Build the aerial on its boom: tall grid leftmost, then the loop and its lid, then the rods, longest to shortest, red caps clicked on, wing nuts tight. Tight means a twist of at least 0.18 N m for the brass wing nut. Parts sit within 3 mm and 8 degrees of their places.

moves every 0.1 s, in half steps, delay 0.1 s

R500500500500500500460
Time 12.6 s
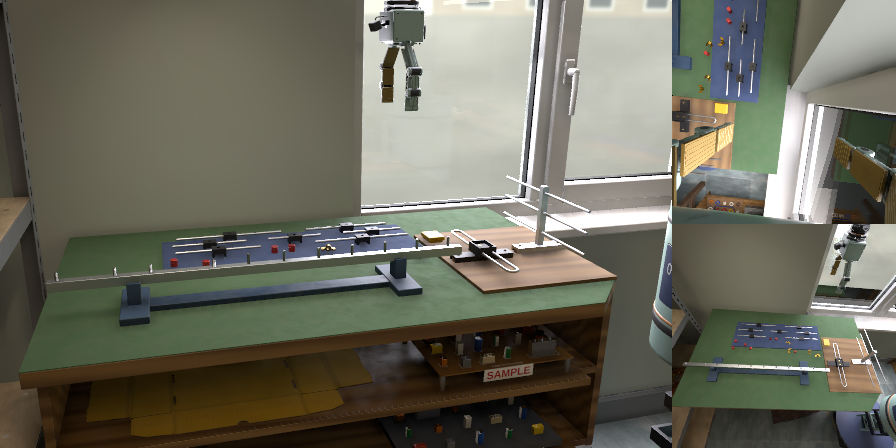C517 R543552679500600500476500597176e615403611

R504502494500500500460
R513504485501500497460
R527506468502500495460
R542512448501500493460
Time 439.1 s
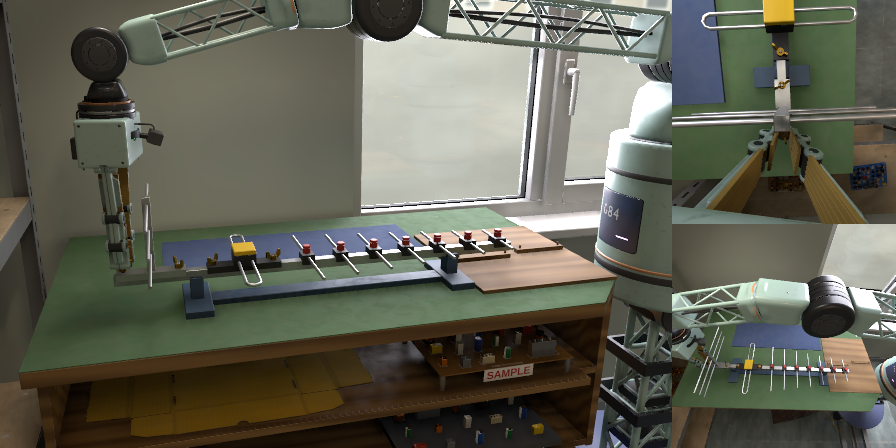C517 R408597520500600500508500400022e521493548

hold
R500500500500500500478
hold
hold
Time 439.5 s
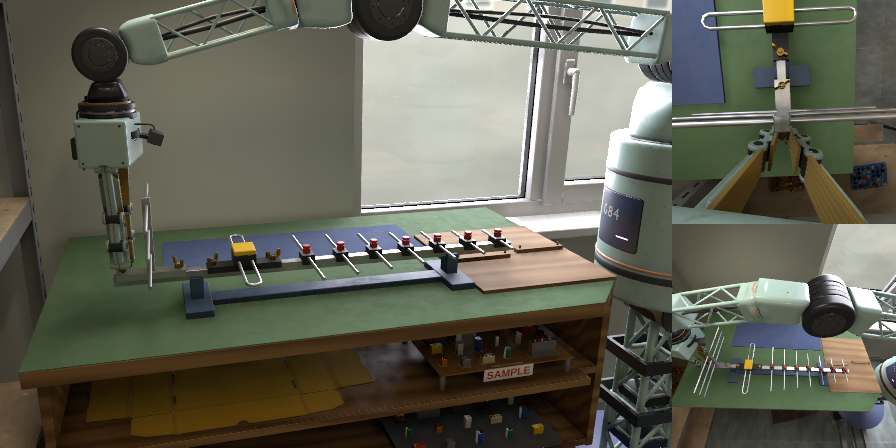C517 R408597520500600500508500400017e521493548

hold
hold
hold
R500500500500508500500
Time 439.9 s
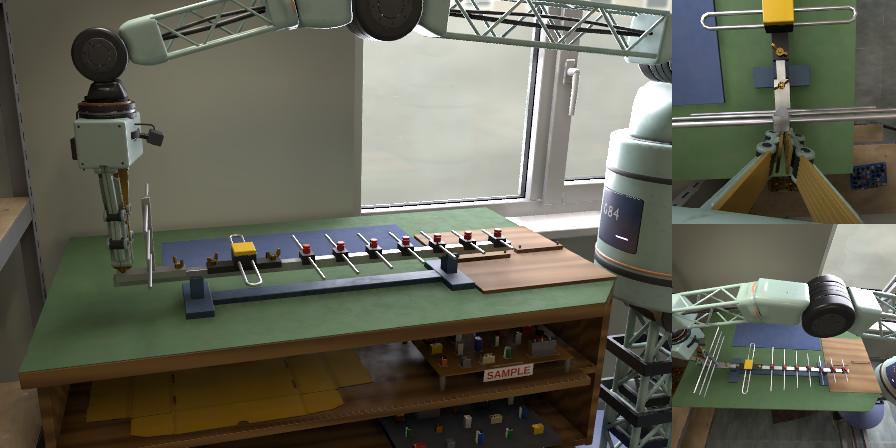C517 R408597520500600500508500400003e521493548

R500500500500538500500
R500500500500568500500
R500500500500582500500
R501500502500584500500
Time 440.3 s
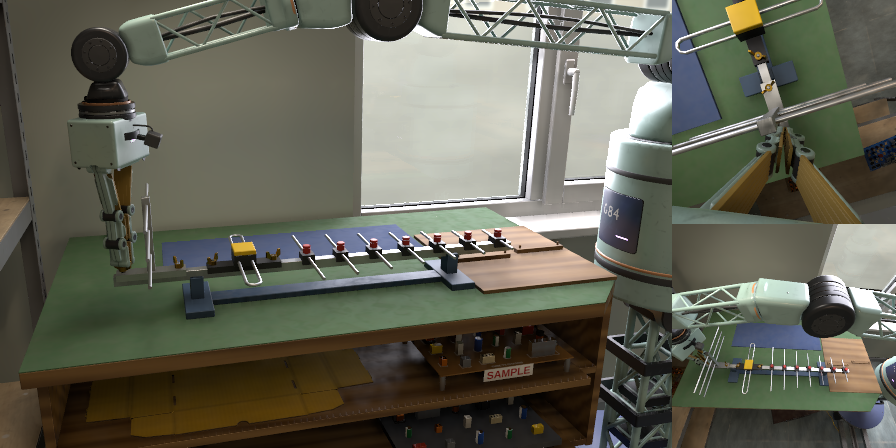C517 R408597520500600500475500403003e521493548

R501500502500586500500
R501500502500586500500
R501500502502584499500
R501500502502584499500
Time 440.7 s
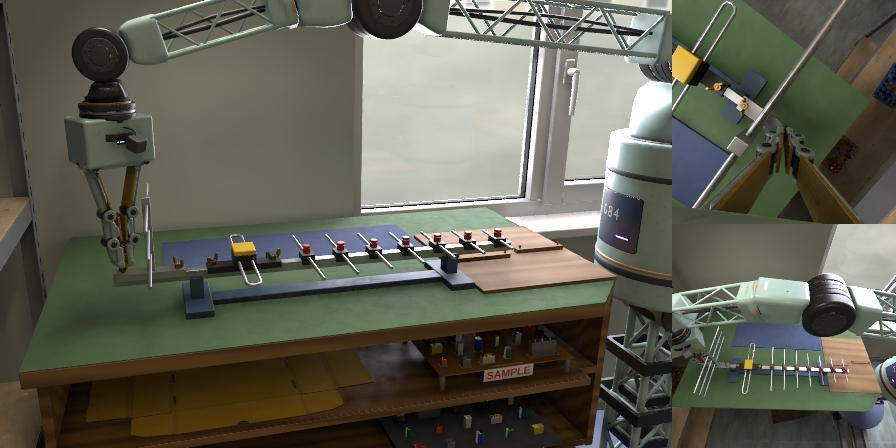C517 R408597520500600500423500437003e521492548

R501500502500584500500
R501500502500584500500
R501500502500584500500
R501500502502586499500
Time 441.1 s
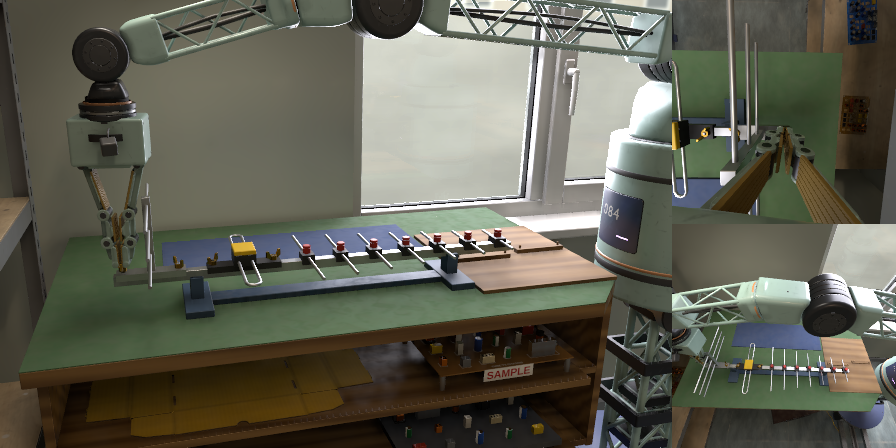C517 R408597520500600500400500493003e521492548

R501500502500586500500
R501500502500584500500
R501500502500584500500
R503500501500584500500
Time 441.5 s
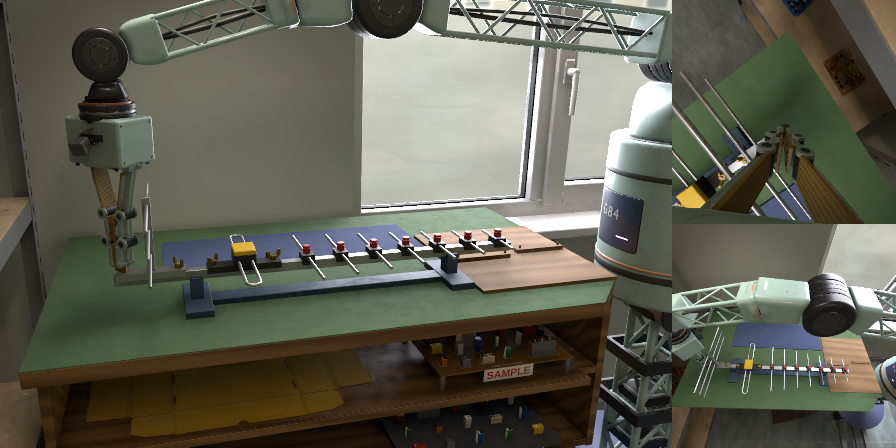C517 R408597520500600500415500553003e521492548

R503500501499586498500
R503500501499586498500
R503500501500584500500
R503500501500584500500
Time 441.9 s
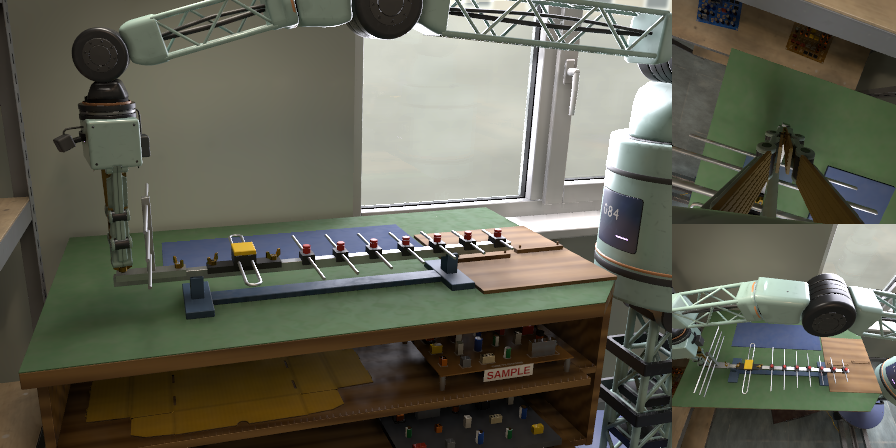C517 R408597520500600500463500593003e521492548

R503500501500584500500
R503500501500584500500
R503500501500584500500
R503500501500586500500
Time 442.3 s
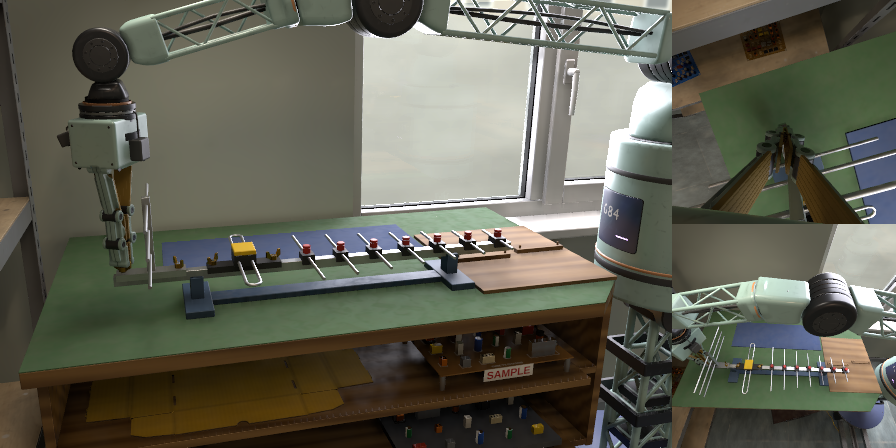C517 R408597520499600500524500597003e521491548

R503500501500586500500
R503500501500584500500
R503500501500584500500
R502500499500584500500
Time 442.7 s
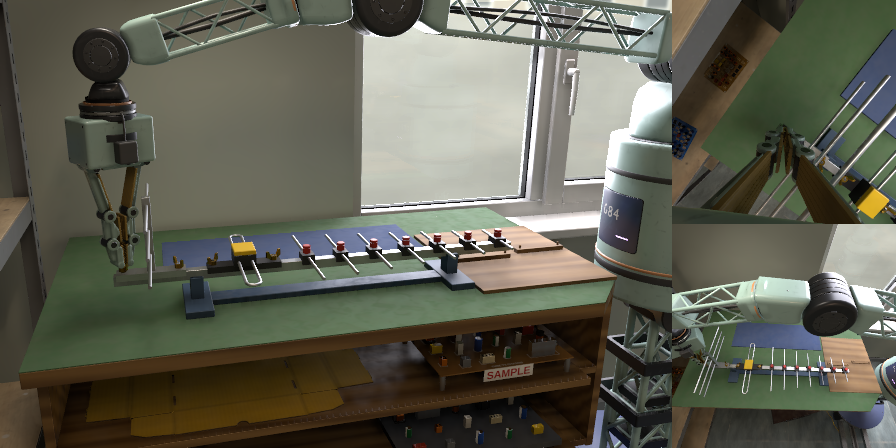C517 R408597520499600500577501564003e521491548

R502500499499586498500
R502500499500586500500
R502500499500584500500
R502500499500584500500
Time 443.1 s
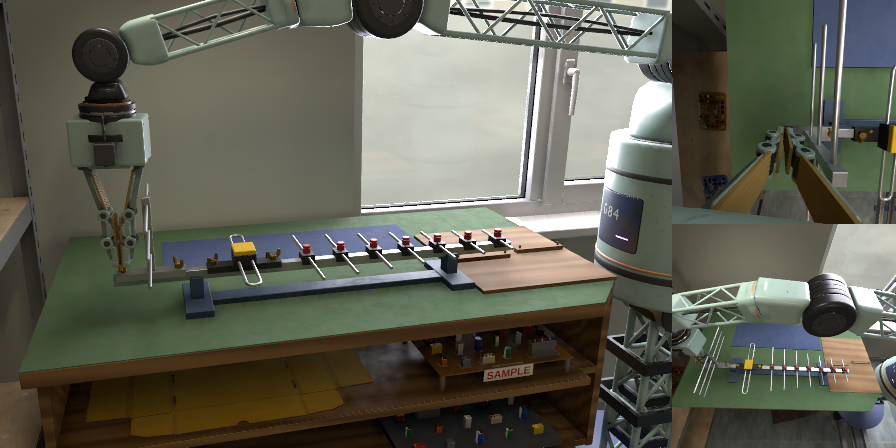C517 R408597520500600501599500514003e521492548

R500500500499584498500
R502500499500584500500
R500500500500586500500
R502500499500584500500
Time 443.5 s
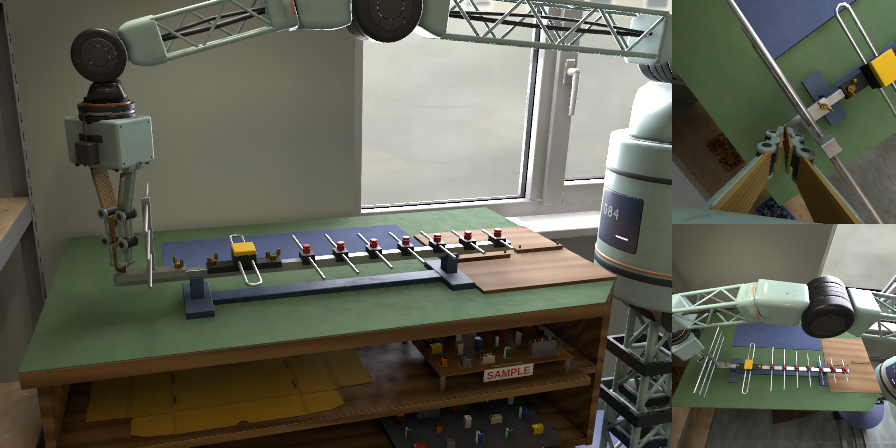C517 R408597520500600501585500447003e521493548

R500500500500584500500
R500500500500578500500
R500500500500548500500
hold
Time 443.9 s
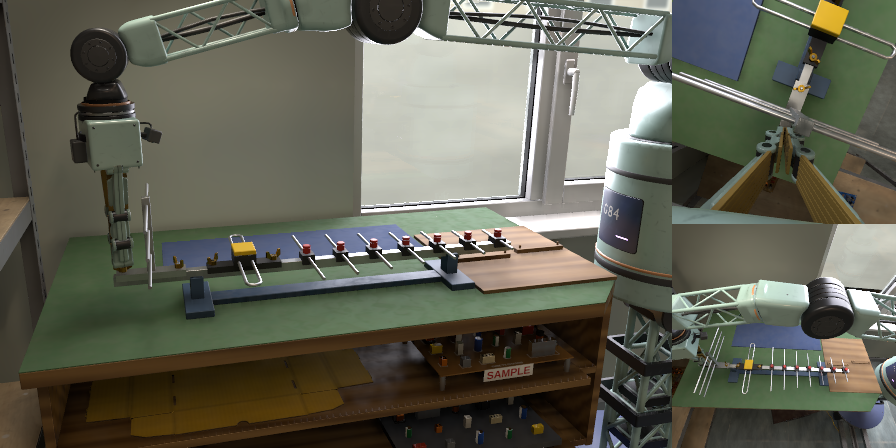C517 R408597520501600501542500409003e521494548

hold
R500500500501500502516
hold
hold
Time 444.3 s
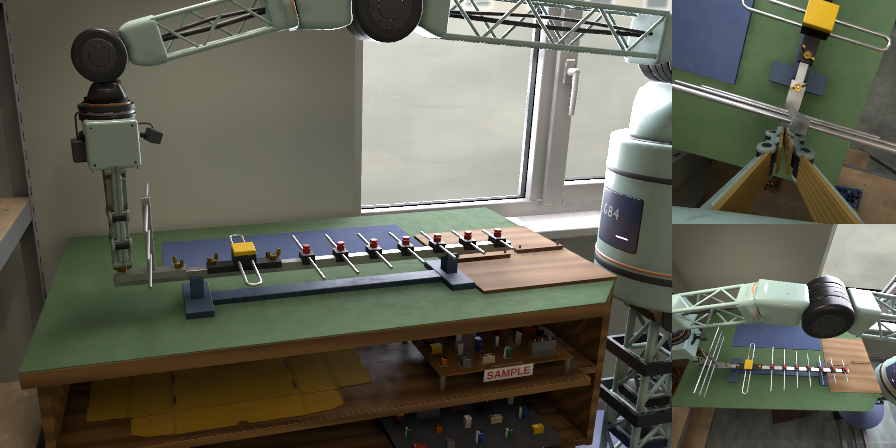C517 R408597520500600501540501408003e521493548

hold
hold
R500492500
R500484500
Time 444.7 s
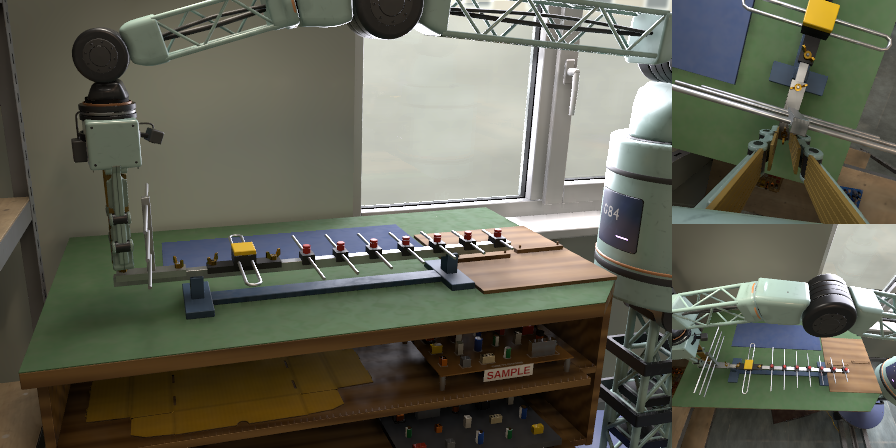C517 R408597520500600501540501408022e521492548

R497478499500478500500
R496486500499444498500
R495496498499422498500
R495500498500416500500
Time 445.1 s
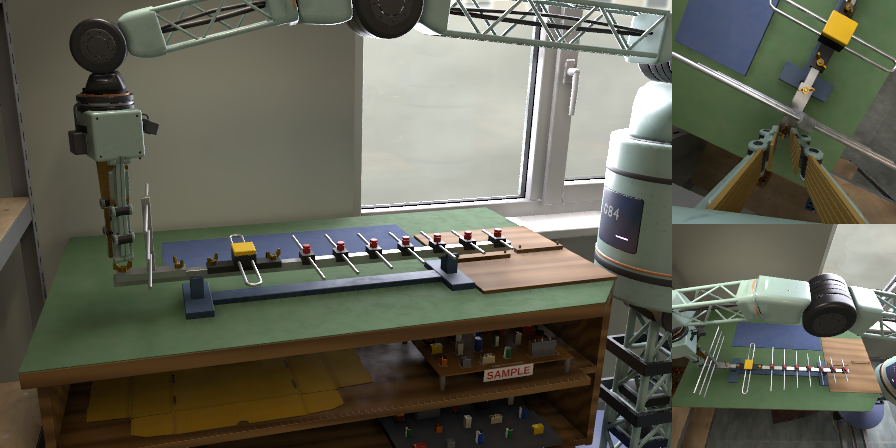C517 R408594520500600500556501417022e521492548

R495498498500414500500
R497502499500414500500
R500504500500416500500
R503500501500416500500
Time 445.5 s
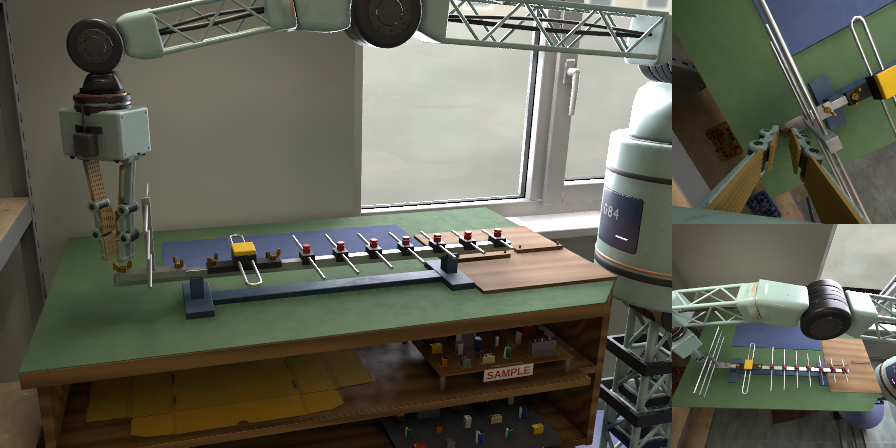C517 R407594520500600500594500466022e521496548

R500500500500416500500
R500502500500414500500
R500500500500414500500
R500498500500416500500
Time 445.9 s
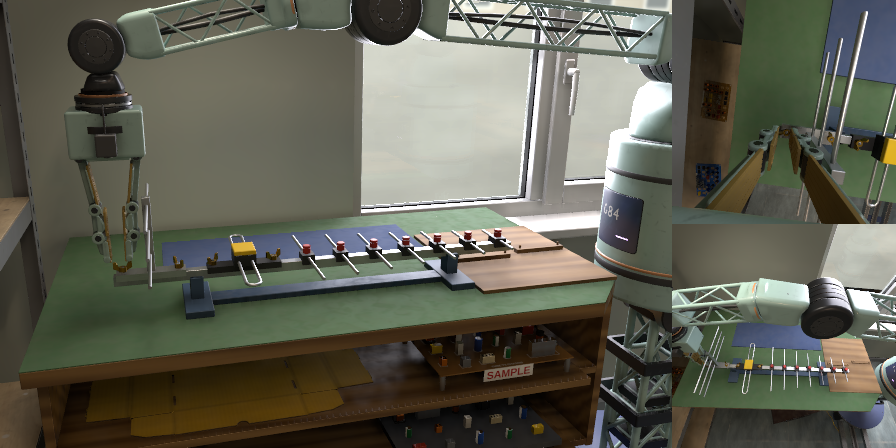C517 R407594520500600500593500536022e521494548

R500500500502416499500
R500500500502416499500
R500502500500416500500
R500502500500416500500
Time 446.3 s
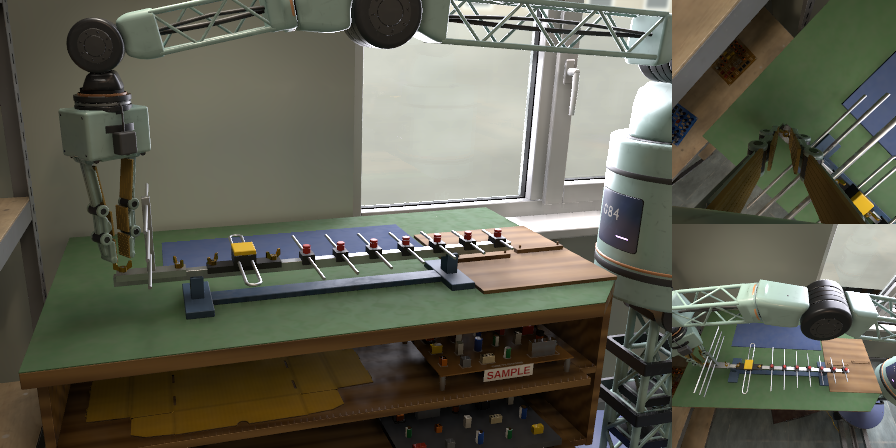C517 R407594520500600500555500583022e521496548

R500498500500416500500
R500502500500416500500
R500502500500416500500
R500498500500414500500
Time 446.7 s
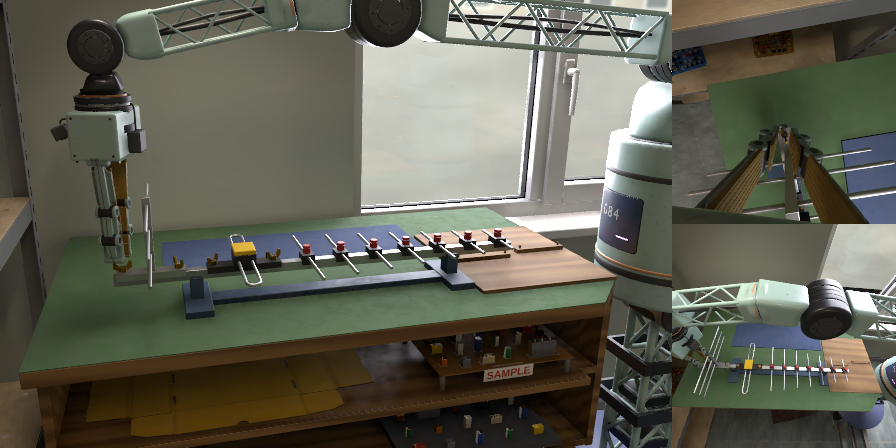C517 R407594520500600500496500600022e521495548

R500500500500414500500
R500500500500416500500
R500500500500416500500
R500502500500416500500
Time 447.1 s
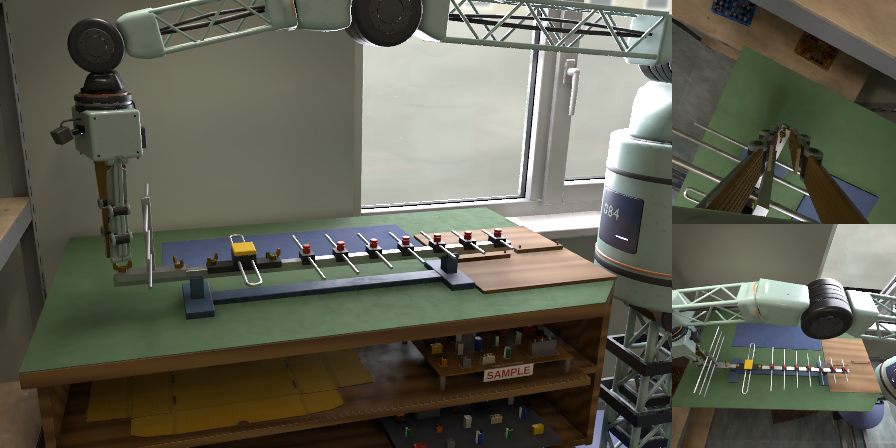C517 R407594520500600500438500578022e521495548

R500500500500416500500
R500498500500416500500
R500502500500416500500
R500502500500416500500
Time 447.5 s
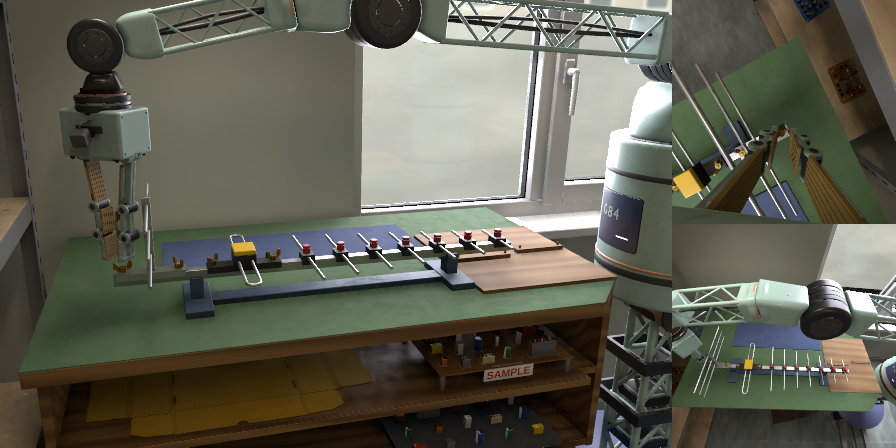C517 R407594520500600500404500527022e521496548

R500500500500416500500
R500500500500416500500
R500498500500414500500
R500500500500414500500
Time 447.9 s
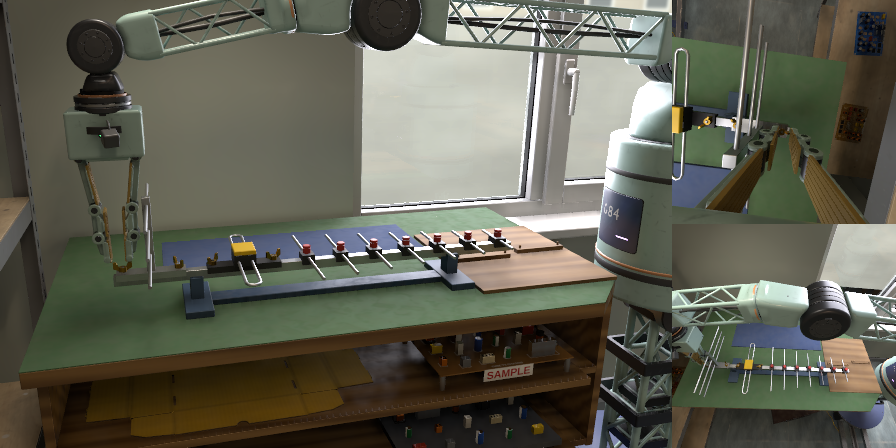C517 R407594520500600500406500466022e520497548

R500500500500416500500
R500498500500416500500
R502500499500416500500
R504502500500416500500
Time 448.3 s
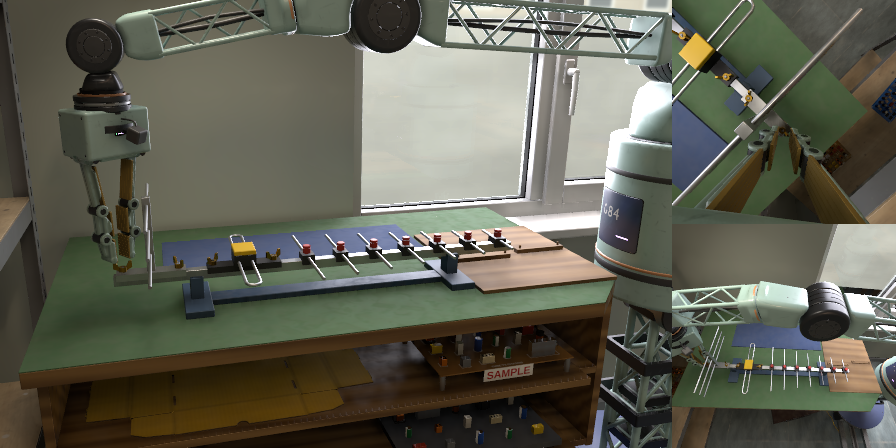C517 R407594520500600500444500417022e520498548

R507500501500416500500
R505498502501416502500
R505504502500436500500
R503508501500470500500
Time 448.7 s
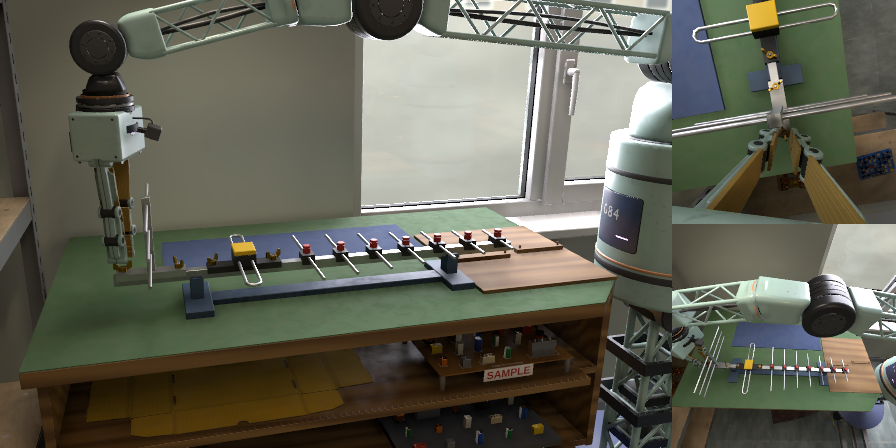C517 R408594520500600500502500400022e521492548

R501518502
R500516500
R500510500
hold
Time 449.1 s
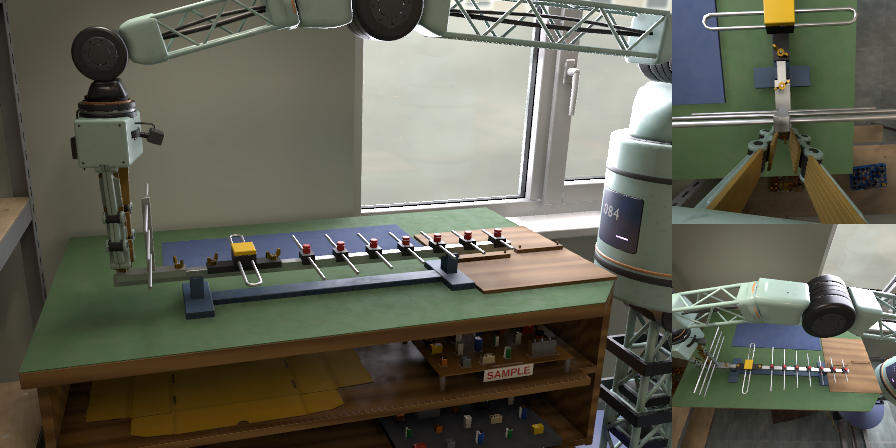C517 R408597520500600500509500400022e521493548

hold
hold
R500500500500500500478
hold
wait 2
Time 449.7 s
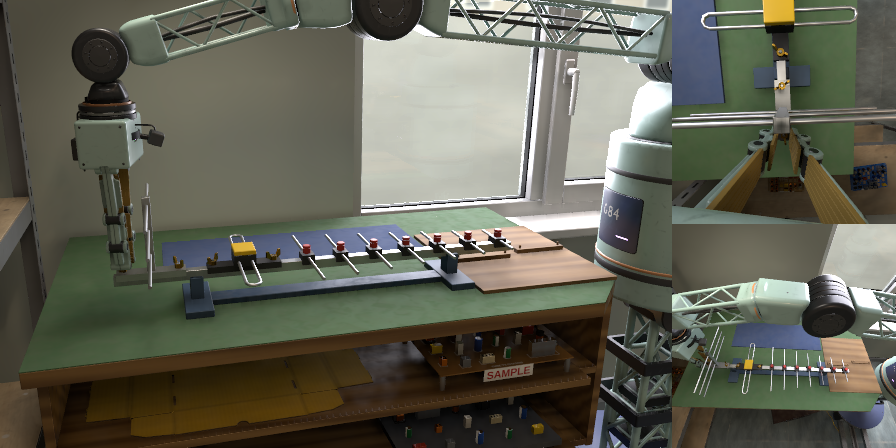C517 R408597520500600500509500400022e521492548

hold
hold
hold
hold
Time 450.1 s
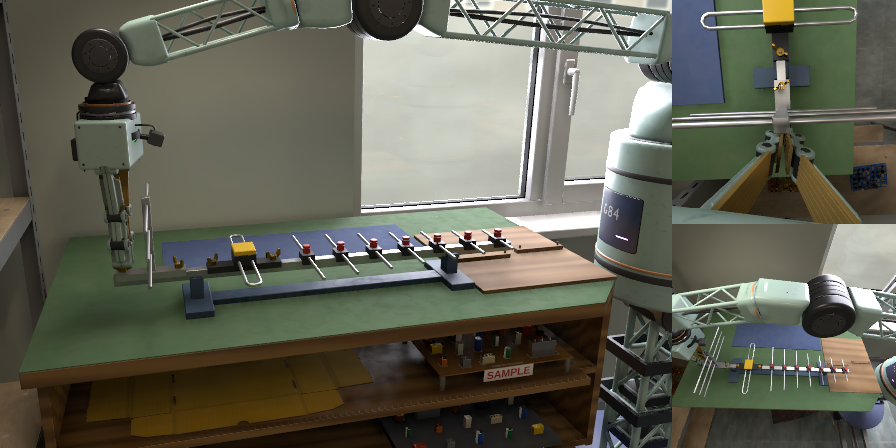C517 R408597520500600500509500400003e521493548

hold
R498500501500522500500
R498500501500556500500
R498500501500578500500
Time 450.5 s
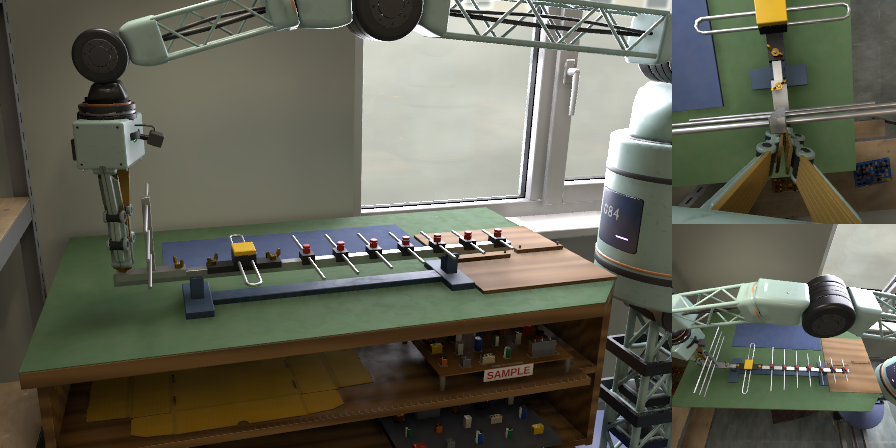C517 R408597520500600500503500400003e521493548

R498500501500586500500
R498500501500586500500
R498500501500586500500
R499500503500586500500
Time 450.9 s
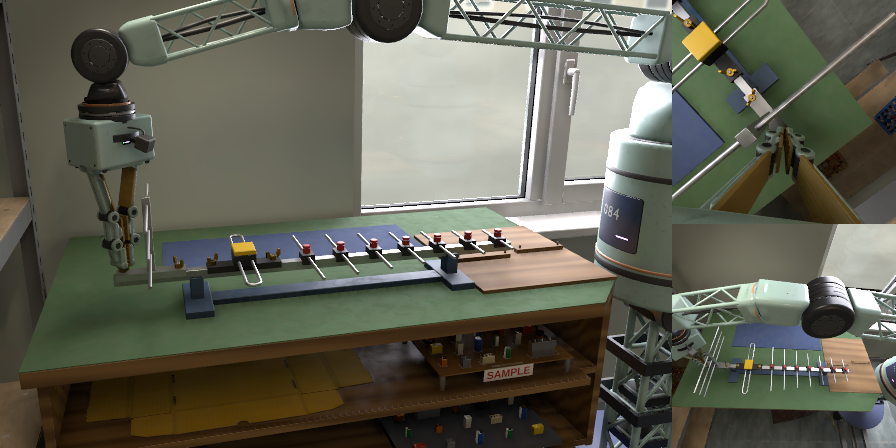C517 R408598520500600500440500420003e521493548

R499500503500586500500
R499500503500586500500
R501500502500586500500
R502500504500586500500
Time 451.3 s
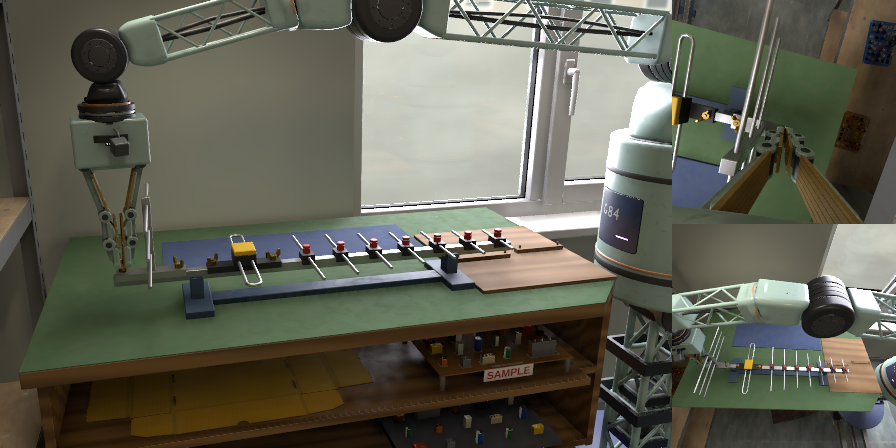C517 R408598520500600500404500470003e521493548

R502500504502586499500
R502500504502586499500
R502500504502586499500
R502500504500586500500
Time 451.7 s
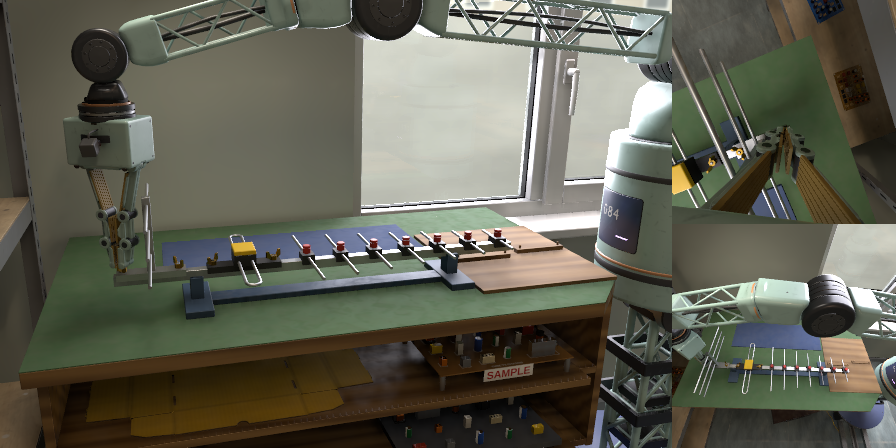C517 R408598520500600500405500532003e521492548

R502500504499586498500
R503500503500586500500
R503500503502586499500
R503500503502586499500
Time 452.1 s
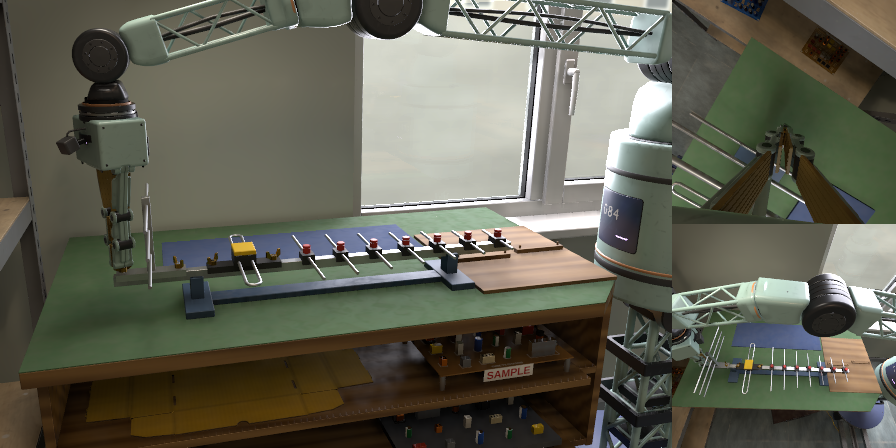C517 R408598520499600500442500582003e521492548

R503500503499586498500
R503500503499586498500
R503500503499586498500
R505500502500586500500
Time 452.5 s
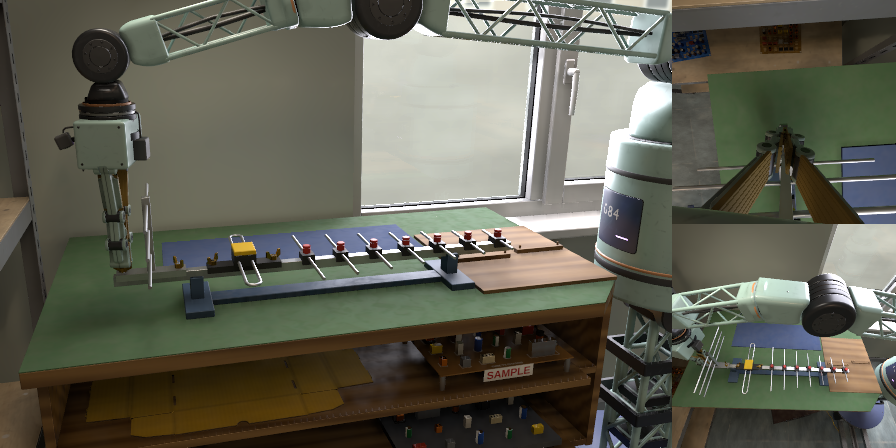C517 R408598520499600500501500600003e521492548

R504500500500586500500
R504500500501586497500
R504500500501586497500
R504500500499584498500
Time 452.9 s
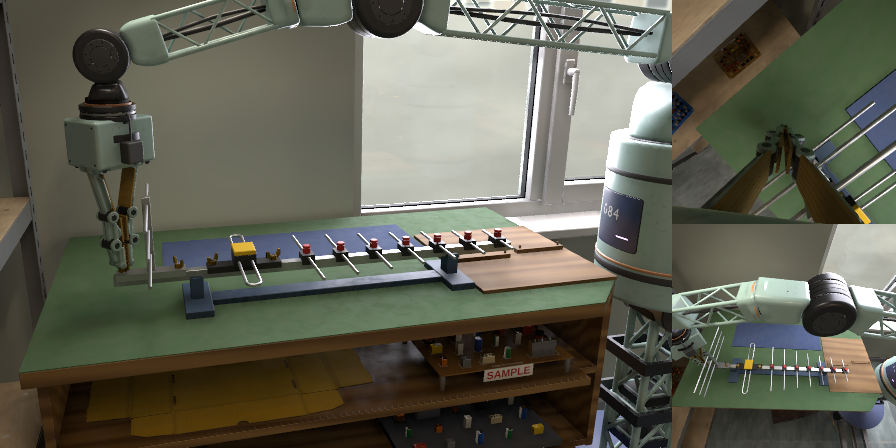C517 R408598520499600501560500580003e521491548

R504500500498584501500
R504500498500586500500
R502500499499586498500
R502500499499584498500
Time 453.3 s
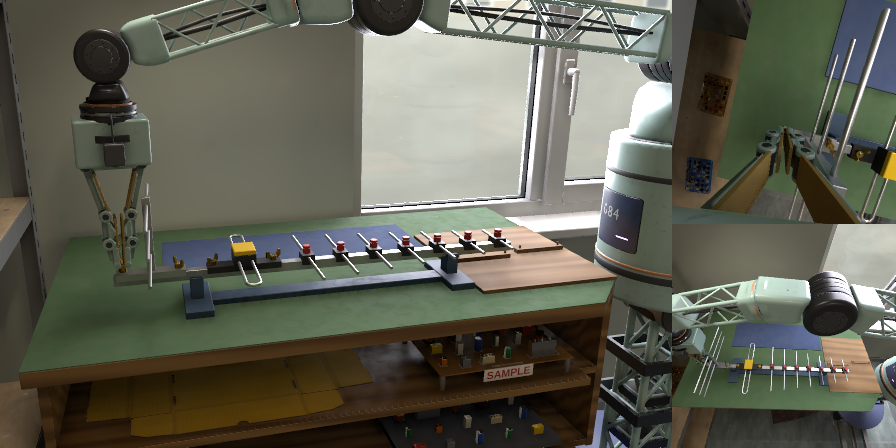C517 R408598520499600501593501537003e521491548

R502500499498584501500
R502500499498586501500
R501500497500586500500
R501500497499584498500
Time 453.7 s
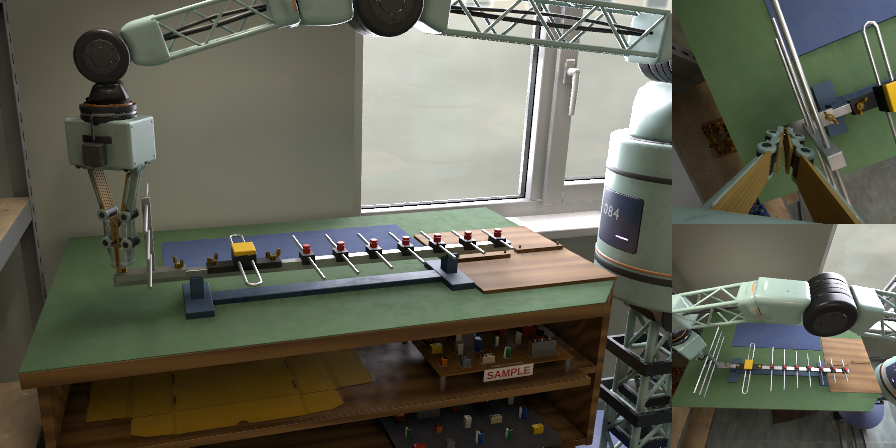C517 R408598520499600501595501468003e521491548

R499500498498584501500
R500500500498584501500
R499500498498584501500
R499500498498564501500
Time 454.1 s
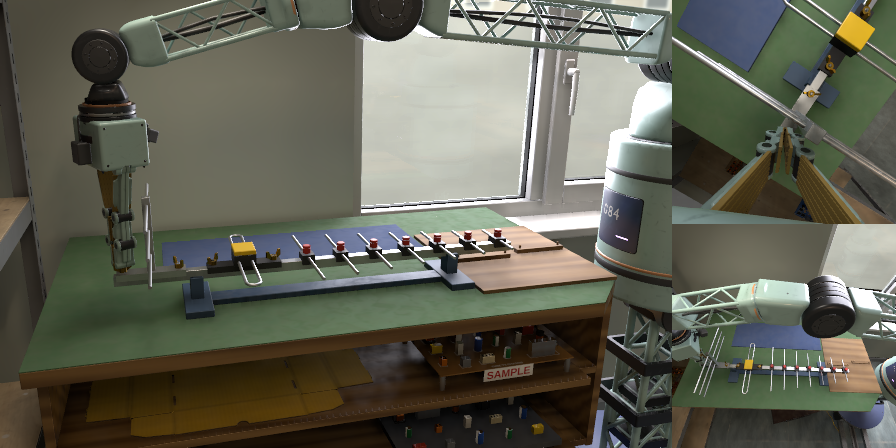C517 R408598520500600501565501424003e521493548

R499500498500530500500
hold
hold
R500500500498500501516
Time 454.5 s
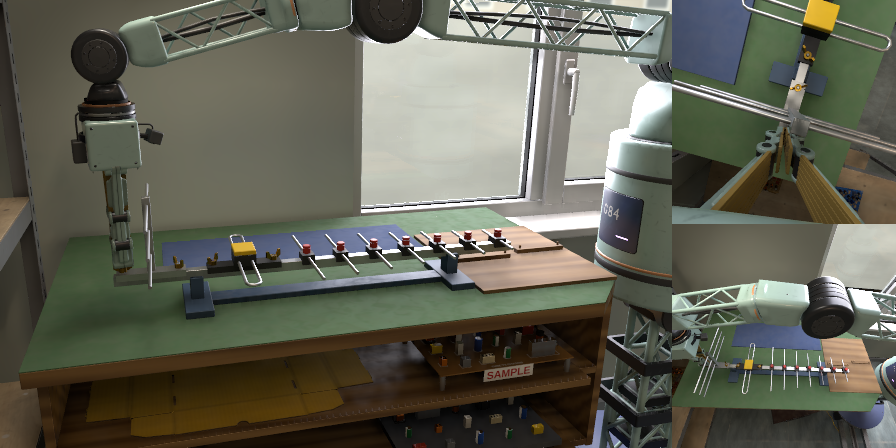C517 R408598520500600501540500408003e521494548

hold
hold
hold
hold
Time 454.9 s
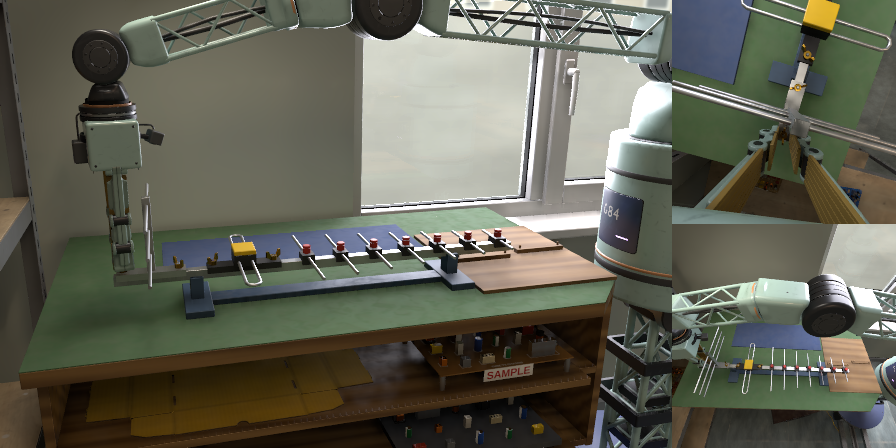C517 R408598520500600500540500408022e521492548

R498492501
R498482501
R497478499500478500500
R497484497502444499500
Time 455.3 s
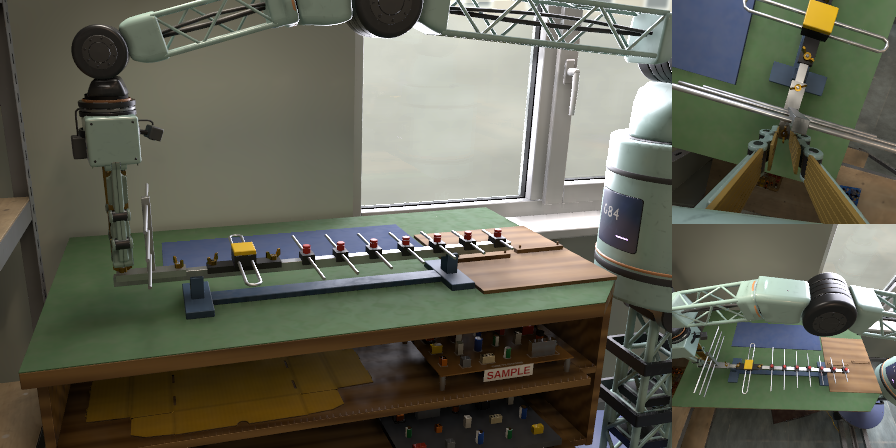C517 R408595520500600500541500409022e521491548

R495496498502422499500
R495502498500416500500
R496500500500414500500
R497502499500414500500
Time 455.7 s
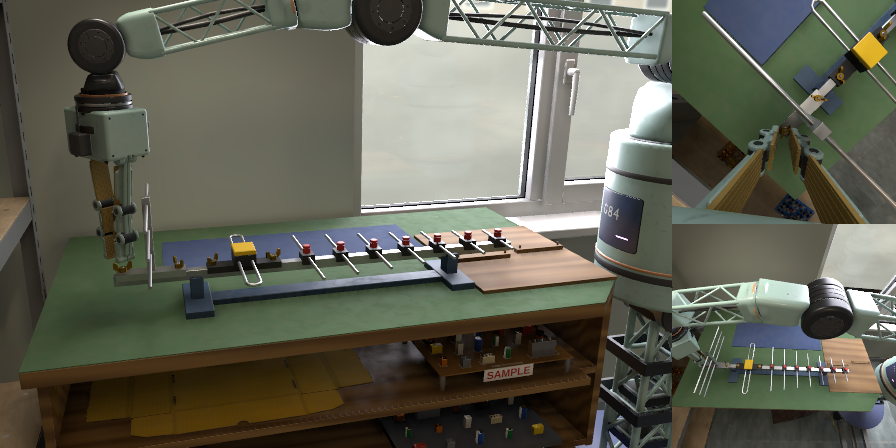C517 R407594520500600500583500445022e521495548

R500502500500416500500
R500500500500416500500
R500500500500416500500
R500502500500416500500
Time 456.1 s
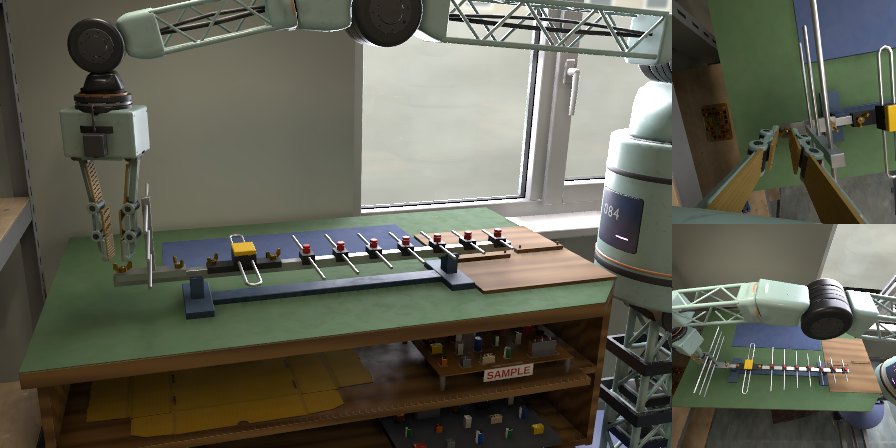C517 R407594520500600500600500505022e521495548

R500500500500416500500
R500500500500416500500
R500502500500414500500
R500498500500414500500
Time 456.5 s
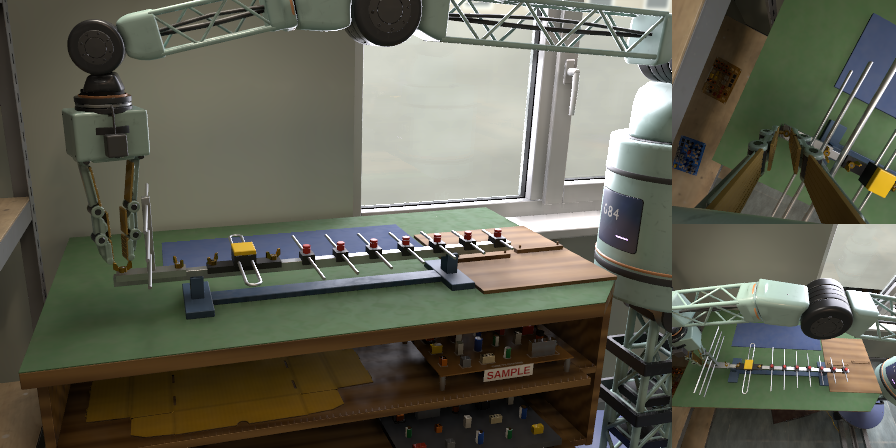C517 R407594520500600500578500562022e521495548

R500498500500416500500
R500502500502416499500
R500500500500416500500
R500502500500416500500
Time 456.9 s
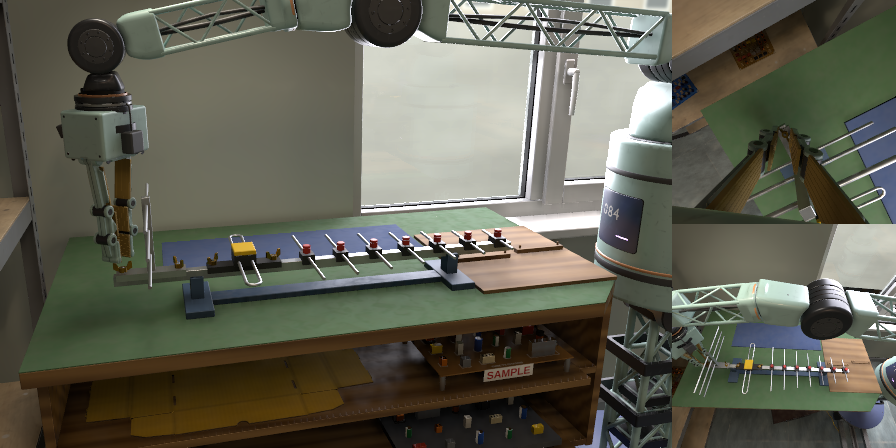C517 R407594520500600500527500596022e521495548

R501500502500416500500
R500500500500416500500
R500502500500416500500
R502500499500416500500
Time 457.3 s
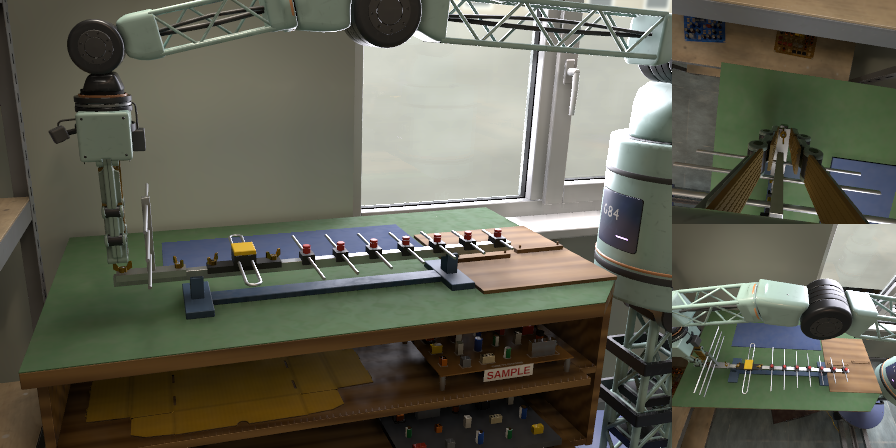C517 R407594520500600500465500594022e521495548

R500500500500416500500
R500500500500416500500
R500500500500414500500
R500500500500414500500
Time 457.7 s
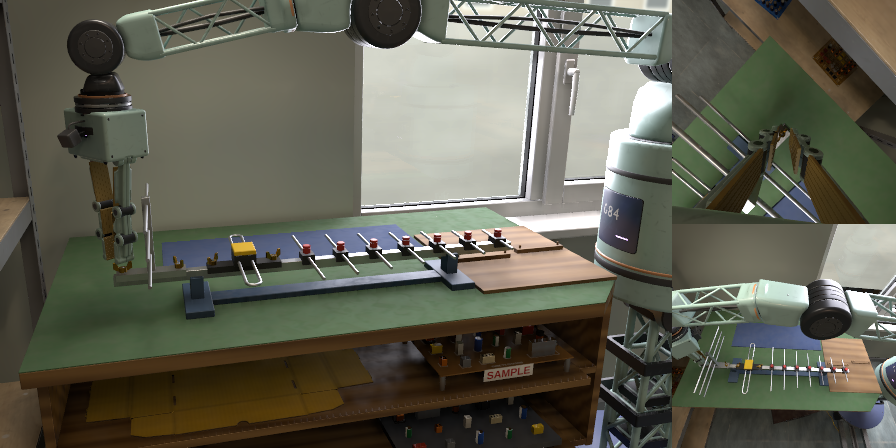C517 R407594520500600500417500556022e521496548

R500500500500416500500
R500500500500416500500
R500498500500416500500
R500500500501416502500
